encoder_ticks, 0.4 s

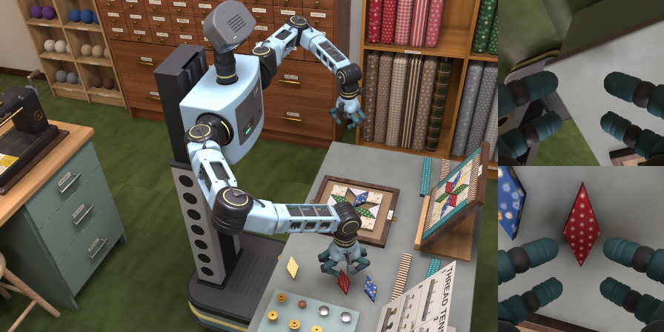R joints 91 55 -111 92 -90 70 10, 497 -294 46, 0 1 -100, -89 -45 0, 29, tips 19 -23 109, 19 23 109, -19 23 109, -19 -23 109. L joints 92 89 -106 128 -99 79 17, 349 340 86, 0 0 -100, 92 -39 0, 30, tips 19 23 109, 19 -23 109, -19 -23 109, -19 24 110. Torso joints 647. Base. Camera 704 -1212 1250, -35 68 -64, 92 38 -10
3085,2671,790,3094,1028,2847,2162,29,19,-23,109,19,23,109,-19,23,109,-19,-23,109,3094,3064,844,3508,925,2948,2243,30,19,23,109,19,-23,109,-19,-23,109,-19,24,110,647,0,0,2048

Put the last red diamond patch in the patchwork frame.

3080,2674,790,3077,1029,2846,2157,29,19,-22,109,19,23,109,-19,23,109,-19,-23,109,3094,3064,844,3508,925,2948,2243,30,19,23,109,19,-24,109,-19,-23,109,-19,24,109,647,0,0,2048
